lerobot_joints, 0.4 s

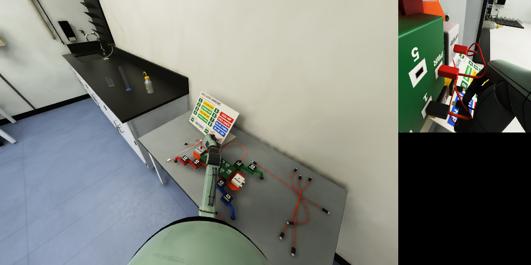R joints 10 9 103 9 -41 -77, 735 -118 119, 65 -60 -47, 71 70 8, 0, tips 23 42 129, 25 69 131, 8 53 77, -13 51 68. Torso joints 623. Base. Head 0 44. Camera 113 0 807, 72 0 -69, 0 -100 0
{"j1.pos": 9.7, "j2.pos": 8.9, "j3.pos": 103.1, "j4.pos": 8.7, "j5.pos": -41.2, "j6.pos": -76.9, "grip.pos": 0, "thumb_x.pos": 22.5, "thumb_y.pos": 41.6, "thumb_z.pos": 128.6, "index_x.pos": 24.6, "index_y.pos": 69.0, "index_z.pos": 130.8, "middle_x.pos": 8.3, "middle_y.pos": 53.2, "middle_z.pos": 77.3, "ring_x.pos": -13.3, "ring_y.pos": 51.2, "ring_z.pos": 68.2, "t1.pos": 622.5, "forward.pos": 0.0, "left.pos": 0.0, "turn_left.pos": 0.0, "pan.pos": 0.0, "tilt.pos": 44.0}

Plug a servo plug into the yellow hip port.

{"j1.pos": 10.2, "j2.pos": 8.1, "j3.pos": 101.6, "j4.pos": 9.7, "j5.pos": -38.6, "j6.pos": -78.1, "grip.pos": 0, "thumb_x.pos": 23.6, "thumb_y.pos": 45.8, "thumb_z.pos": 127.6, "index_x.pos": 25.3, "index_y.pos": 64.9, "index_z.pos": 128.8, "middle_x.pos": 8.3, "middle_y.pos": 53.2, "middle_z.pos": 77.4, "ring_x.pos": -13.3, "ring_y.pos": 51.2, "ring_z.pos": 69.2, "t1.pos": 622.5, "forward.pos": 0.0, "left.pos": 0.0, "turn_left.pos": 0.0, "pan.pos": 0.0, "tilt.pos": 44.0}
